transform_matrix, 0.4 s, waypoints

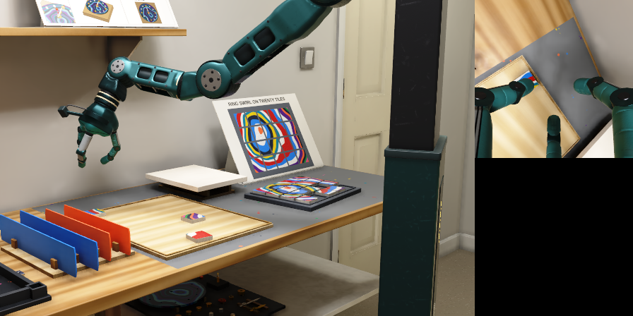R 706 19 169, 43 -19 -88, 5 -97 23, 57, tips 0 -37 152, 32 18 153, -32 18 152. Base. Camera -233 1374 479, 35 -92 -19, -93 -36 0
matrix: 0.902 0.046 0.428 0.706 0.141 -0.971 -0.193 0.019 0.407 0.234 -0.883 0.169; gripper: 0.057; thumb: 0.000 -0.037 0.152; index: 0.032 0.018 0.153; middle: -0.032 0.018 0.152
base: 0.000 0.000 0.000

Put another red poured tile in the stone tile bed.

matrix: 0.902 0.045 0.430 0.706 0.141 -0.971 -0.193 0.019 0.408 0.234 -0.882 0.129; index: 0.032 0.019 0.153; middle: -0.032 0.019 0.152
